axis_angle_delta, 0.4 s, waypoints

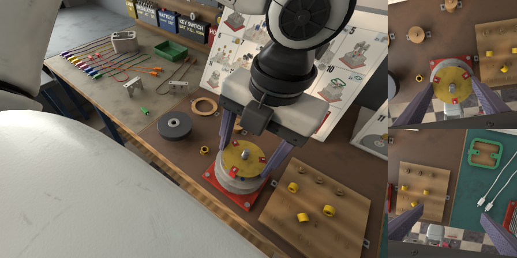R 362 -202 992, 0 0 -100, 0 -100 0, 128. L 338 79 944, 0 0 -100, -3 -100 0, 84. Base. Camera 130 47 1253, 50 39 -77, 61 -79 0

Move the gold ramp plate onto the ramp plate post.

right position: 0.0 0.0 0.0
left position: 0.2 0.2 3.9; gripper: 7.3
base: 0.0 0.0 0.0
